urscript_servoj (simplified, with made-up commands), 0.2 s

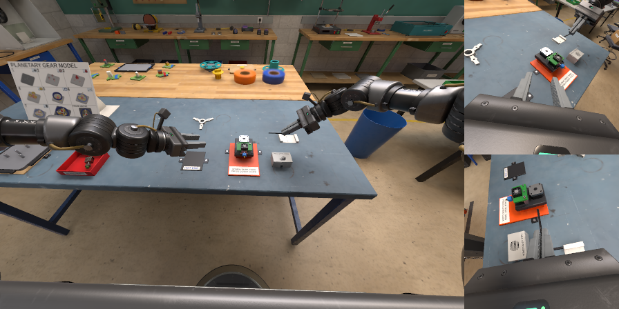R joints 103 37 -121 73 -28 48 -118, 648 -208 107, 3 73 -68, 100 -3 1, 4. L joints 105 52 -122 126 -7 -18 -84, 543 134 142, 53 -70 -47, -79 -61 1, 38. Torso joints 730. Base. Head 1 48. Camera 128 2 525, 68 2 -74, 3 -100 0
right: servoj([1.7917, 0.6431, -2.1128, 1.2719, -0.4828, 0.8416, -2.0551])
right: rq_move(247)
left: servoj([1.8277, 0.9064, -2.1211, 2.2069, -0.1223, -0.3169, -1.4704])
left: rq_move(166)
set_torso([0.730])
set_base([0.000, 0.000, 0.0000])
set_head([0.0260, 0.8293])

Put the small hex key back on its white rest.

right: servoj([1.7285, 0.5821, -2.1744, 1.0215, -0.4524, 1.0026, -2.1284])
right: rq_move(254)
left: servoj([1.8516, 0.9068, -2.1278, 2.2265, -0.1671, -0.3573, -1.4281])
set_base([0.000, 0.000, 0.0001])
